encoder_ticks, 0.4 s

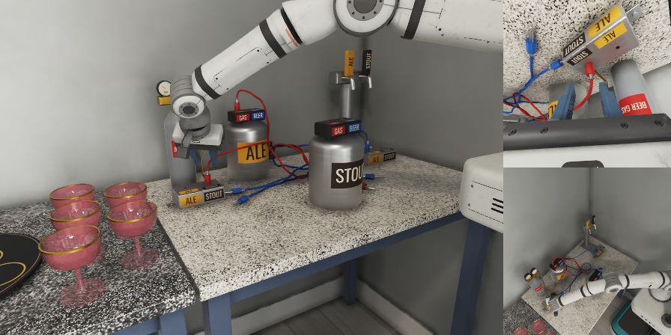R joints -54 71 49 -43 60 107, 615 533 119, 55 -25 -80, 49 87 7, 35. Torso joints 550. Camera -240 733 375, 89 -34 -31, -37 -93 -4
1438,2851,2606,1557,2728,3262,35,550

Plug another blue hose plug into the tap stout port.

1481,2772,2692,1714,2666,3296,35,550
